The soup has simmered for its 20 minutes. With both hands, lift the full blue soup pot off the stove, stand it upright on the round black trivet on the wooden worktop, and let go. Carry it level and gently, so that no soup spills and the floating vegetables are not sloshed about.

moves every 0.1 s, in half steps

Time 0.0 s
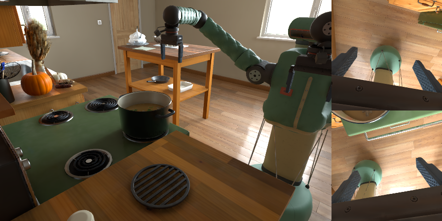C525 R508558528500600500429500570110e560511644 L621565417500600500429500570110e738532373

R504496501500500500496 L504498501500500500496
R502498501497500503500 L495498503499500502500
R501502498491500508487 L481500506500498506487
R498510499482500515500 L459504516499496515500
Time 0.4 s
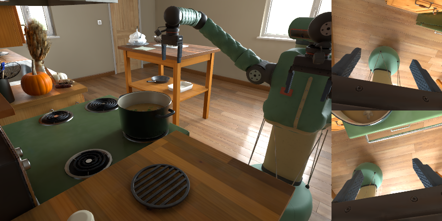C525 R508559528496600496429500570097e560513646 L618566418497600500428498569097e736532373

R492514499472500520489 L435508525498494520489
R484518503465502524500 L418512532496492524500e442500504
R477522507460502525489 L404516536497490528489e437500505
R474524510459502522500 L398516536498490531500e435504506
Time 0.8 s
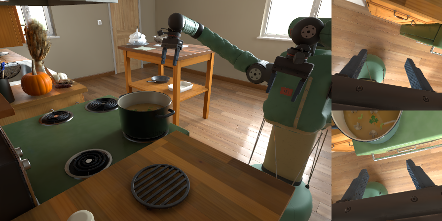C525 R503564529479593470429506570075e559530660 L599569425479598497425486565075e726531374

R468524513458504518489 L398516534498492533489e435508506
R466524514464504514500 L406516530496492530500e435510506
R464522514469504511500 L413514528497492528500e437510507
R465518512472504508489 L420512526498492527489e440508510
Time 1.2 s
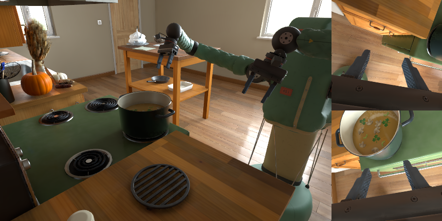C525 R495570531470580449430518569055e554563671 L579573431460591493426472561055e714532375

R463522511473504504500 L422514525498492527500e440512510
R458522512474504502488e478658484 L422514527498492527488e437510513
R451526514473506500500e489638482 L414516531500492527500e430512515
R443530513472508497490e499614485 L407518533498490531490e422516519
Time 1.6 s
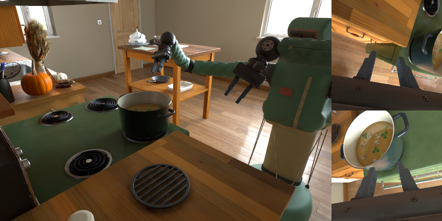C525 R485575534468569435432531567032e550598668 L561576438444582489429459557032e702533378

R434530508472506495500 L405522534496490532500e417520521
R432528501473506493500 L403524534496490532500e415526523
R428528493473506491500 L405524532498490531500e412532524
R427532485474504489500 L407528533498490531500e412538526
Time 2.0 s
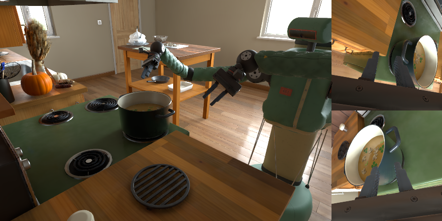C525 R469583533469557424437548561031e550614665 L540582445429568483435445553031e686537383

R426532476477504486500 L412530530496492530500e414546526
R426532469478504484500 L415530529496492530500e413554528
R433526468482502486500e472510457 L425530524497492528500e419556528
R440524464483502486500e467534441 L436528521498492525500e429556525
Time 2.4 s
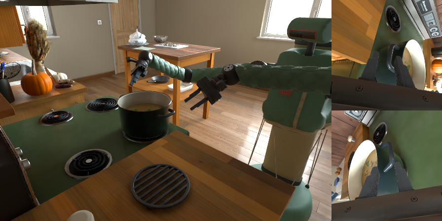C525 R453590527473548416445564554031e546615659 L522589451418552477444434550031e670545388

R449518462485502487500e466548430 L448526519497494522500e438554522
R464514467489500490500 L464520514497496516500
R480506479493500496500 L480510508499496510500
R495500490 L494500504
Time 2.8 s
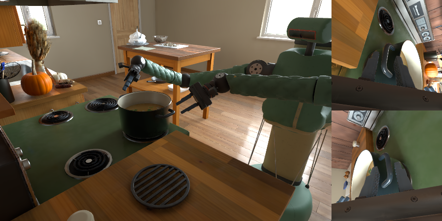C525 R445594521476544413449571549031e541622649 L514594454414544474449429549031e662553391

hold
hold
hold
hold
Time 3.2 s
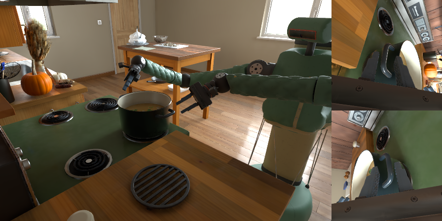C525 R445594521476543413449570549031e541622649 L514593453414544474449429549031e662553391

L503498499
R505494504 L504496499
hold
R506492502 L504494499
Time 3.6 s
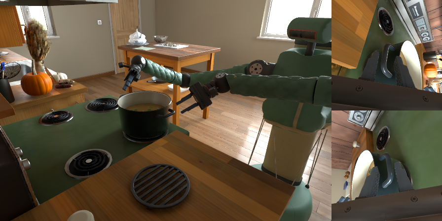C525 R446593521476543413449570549031e541622649 L514593453414544474449429549031e662553391

hold
hold
R496504492 L494504500
R494510481500498500500 L483512501
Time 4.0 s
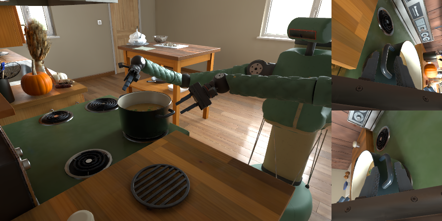C525 R445594521476543413449570549031e541622648 L514594453414544474449429549031e661554391

R492520466 L468522500500498500500
R496528454 L460528500e458526526
R499530451500500500500 L454530498e455526529
R503528453 L459524497
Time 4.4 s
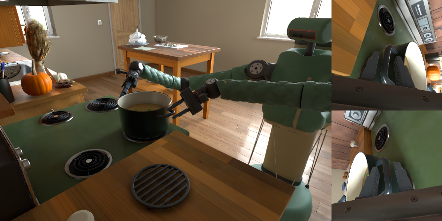C525 R443601511477544413449571549031e538627641 L504601453414544473449429549031e655558395

R504520461500500500500 L469520498
R504514474 L479514500
R504502489 L489504501
R505498497
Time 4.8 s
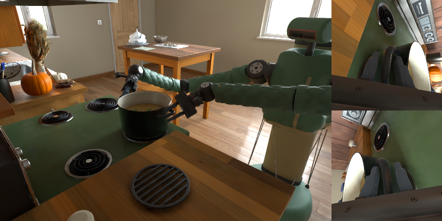C525 R443604506477544413449571549031e537630636 L499604453414544473449429549031e651561397

L504496499
R504496501500500500469 L504496499500500500469
hold
hold
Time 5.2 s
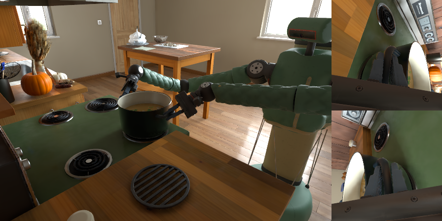C525 R444604506477544413449571549015e537630637 L500604453414544473449429549014e651561397

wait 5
R503492499 L501494503500498500500
R503490497 L499490502
R506486496497500501500 L496486505499498502500
R508480494 L496480507
R511476493497500503500 L492474510e481494519
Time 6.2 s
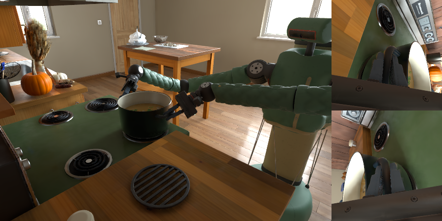C525 R444604506477544413449571549014e537630637 L499604453414543473449430550014e651561397

R514472490 L492470512
R516466490 L496464513
R520462492 L498460514
R521458492 L499456515501500504500
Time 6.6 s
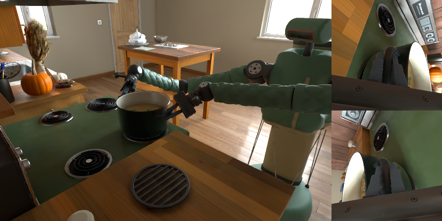C525 R442604505477545413450571550015e537629637 L498603452415544472448430550014e652559397

R525452494 L503452516
R527444494 L507446517
R529438495 L507444517
R525436495 L505442516e467494531
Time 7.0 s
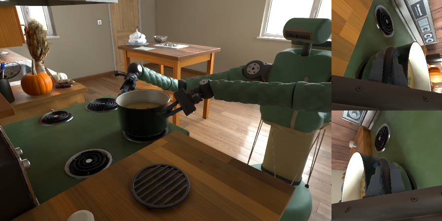C525 R443601505477545414450571550015e536627637 L498600452415544472448430550014e654556396

R521438494 L499440516
R516442495 L494442517
R513448494 L491448516
R509452492 L489454515
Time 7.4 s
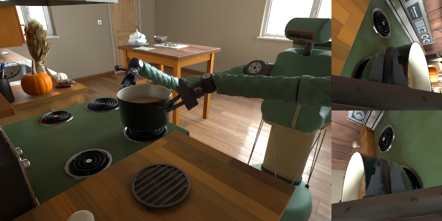C525 R444594505477545414449570550015e535625636 L500593452414543472449430550014e654553397

R511456493 L489458515
R513460494 L493462516
R516462495 L496462518e470498528
R521464494 Le468502527
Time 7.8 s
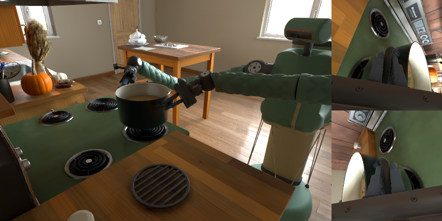C525 R442592505477545414450571550015e534624634 L498591452414544472448430550014e654551397

hold
hold
hold
R519468494 L497470516
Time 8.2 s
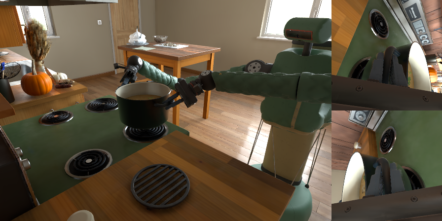C525 R443591505477545413449570550015e534624635 L499590452414543472449430550014e655551397

hold
hold
L493474516
hold
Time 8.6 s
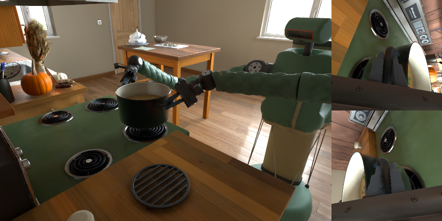C525 R443591505477545414449570550015e534624635 L499590452414543472449430550014e654551397

hold
hold
R521464492 L501464515
R522458490 L502458513
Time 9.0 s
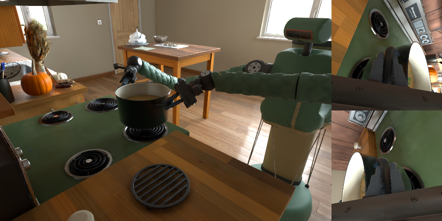C525 R443592505477545413450571550015e534624635 L498591452414544472448430550014e655551397

R522452484 L502452507
R523446476 L503450497
R525444462 L505448485e482498517
R527444450 L507446471
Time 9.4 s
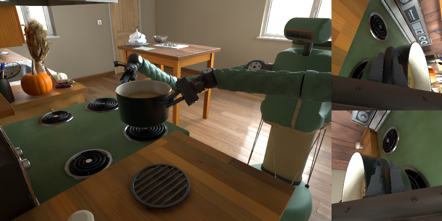C525 R444587502477545414449570550015e532623631 L500586448414543472449430550014e657549396

R532444435 L510444457
R534444423 L512444445e503502497
R537448411 L516448432e506504494
R540450402 L518450424e512506489
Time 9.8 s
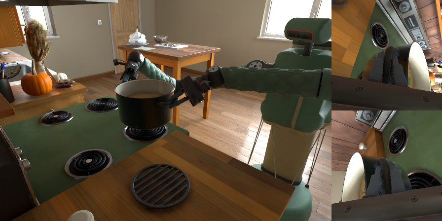C525 R447582488476545414450570550015e528624619 L503581434414544473449430550014e666547390

R544458392 L522458414e513514485
R544462390 L522464413e513516485
R544468390 L523468411e513520485
R544468390 L522468413e510518489
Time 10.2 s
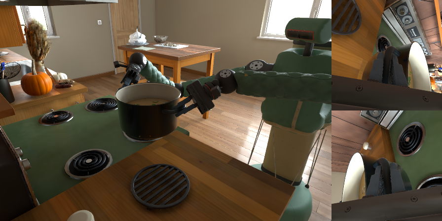C525 R453581466476544414449570550015e525625602 L508580413414543473449430550014e677549382

R544468390 L522466413e509514490
R544468392 L522466414e507514492
R544468392 L522466413e507514492
R544466390 L522466413e504510495
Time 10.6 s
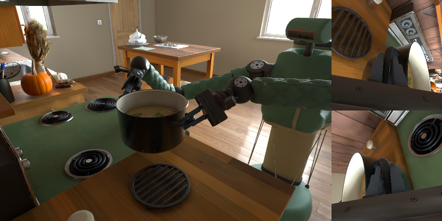C525 R458581444476544414450570550015e523625584 L514580391414544473449430549014e688550377

R544466390 L524466413e501512496
R544466390 L524464413e499510497
R545466393 L523464415e494512498
R544464399 L520462418e487512500
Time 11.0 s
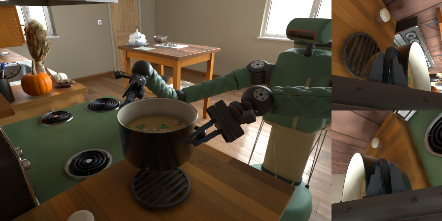C525 R463581422476544413449570550015e524624566 L519581369414544473449430549014e696551373

R541466406 L520464427e485514501
R538468416 L516466438e478514503
R535472431 L512470451e475514505
R531472445 L507472465e471516505
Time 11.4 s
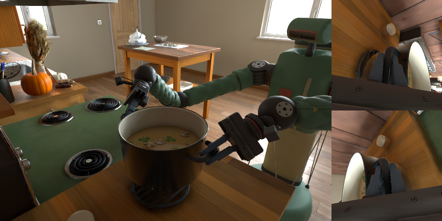C525 R468582404476544413449570550015e526622552 L524581351414544473449430549014e700553371

R526476458 L505476478e471518505
R526480466 L504478489
R522480478 L500480500
R521480488 L499480508
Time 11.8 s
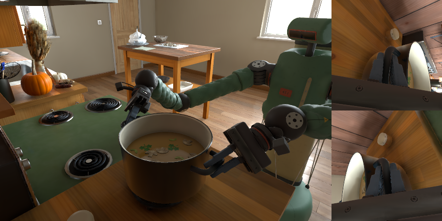C525 R469585398476544413449570550015e527623547 L525584345414544473448430549014e702555370

R519478494 L497480516
R520478496 L496478518
R520476496 L496476518
R518476495 L497476516
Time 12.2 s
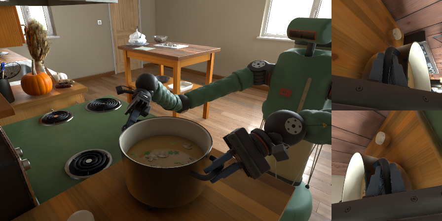C525 R469588398476544413449570550015e527624547 L525587344414543472449430550014e702557370

R516480497 L499480515
R513484498 L498482514
R509486497 L498484512
R509486499 L499486510502500501500
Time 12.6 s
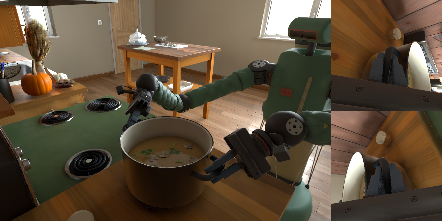C525 R470588398477543413449571549015e528625547 L526587345414543472449430550014e701558370

hold
hold
R508484496 L497484510
R504482493 L494482506e469502511
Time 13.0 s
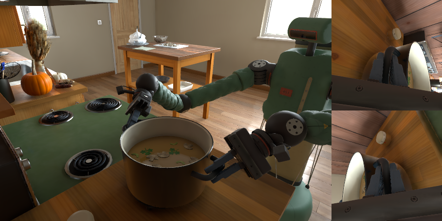C525 R470588398477543413449571549014e528625547 L526587345414543473449430549014e701558370

R501480490 L491480503
R498480487 L487478500
R496480486 L486478498
R499480485 L489480496
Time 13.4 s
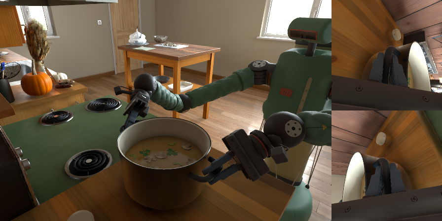C525 R468588396477544413449571549014e528624545 L523587343414543473449430549014e699558371

R498482487500500500500 L490482497
R497484489 L493484496
R498486493 L495486496
R497488495 L497488497
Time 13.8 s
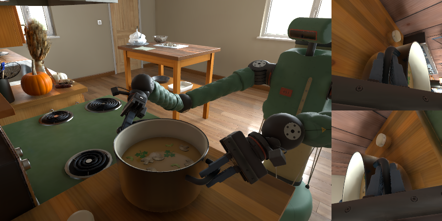C525 R466588394478544413449571549014e528622542 L522587341414543473449429549014e697558371

hold
hold
L500490500
hold
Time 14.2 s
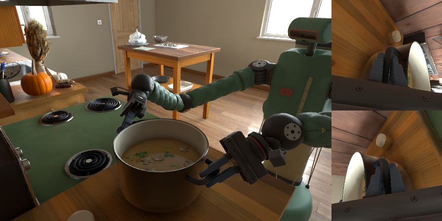C525 R466588394478544413449571549014e528622542 L522587341414543473449429549014e696559371

R501488498497502501517 L500490500500500500517
hold
R501490498 L503492499
R500490500 L504490499
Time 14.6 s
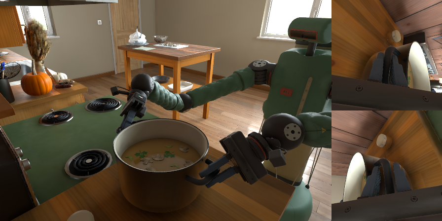C525 R466587394477544413449571549031e528622542 L522587341414543473449429549014e696559371

R503492505 L506488500
R503484518500500500500 L518482502
R503476530 L532476504e507496498
R504464546e491490520 L547466505e523490495
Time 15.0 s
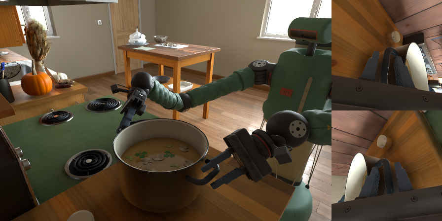C525 R465586396477544413449571549031e528622544 L524585341414543473449429549031e699557370

R503458554 L557460506e534490492
R503456556 L559458507
R504460552 L556462503
R503466543 L544470502
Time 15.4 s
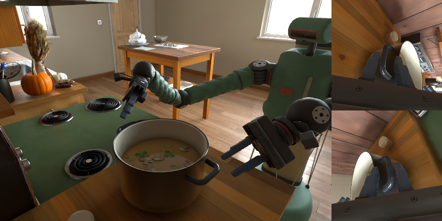C525 R466577409477544413449571549031e525620553 L536577342414543473449429549031e711553368

R501476528 L528478503
R501486515 L516488503
hold
hold
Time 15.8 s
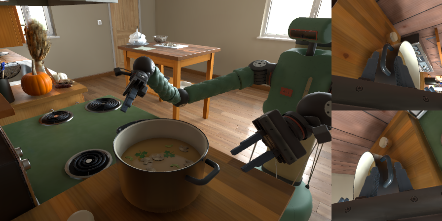C525 R466574412477544413449571549031e524620555 L540574342414543473449429549031e715552368

hold
hold
hold
R504494499 L505494504
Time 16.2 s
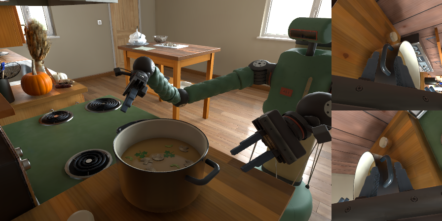C525 R466574412477544413449571549031e524620555 L540574342414543473449429549031e715552368

R504494499 L505494504
hold
hold
hold
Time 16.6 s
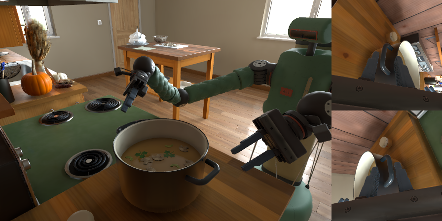C525 R466574412477544413449571549031e524619555 L540574342414543473449429549031e715552368

hold
hold
hold
hold
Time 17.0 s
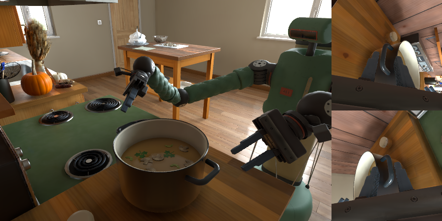C525 R466574412477544413449571549031e524619555 L540574342414543473449429549031e715552368

hold
hold
hold
hold
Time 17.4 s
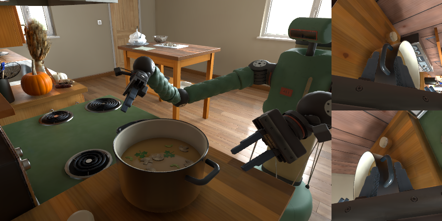C525 R466574412477544413449571549031e524619555 L540574342414543473449429549031e715552368

hold
hold
hold
hold
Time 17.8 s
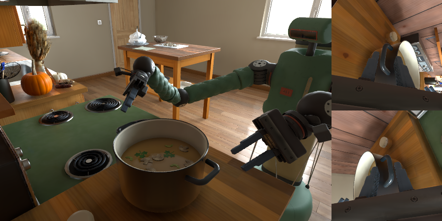C525 R466574412477544413449571549031e524619555 L540574342414543473449429549031e715552368

done
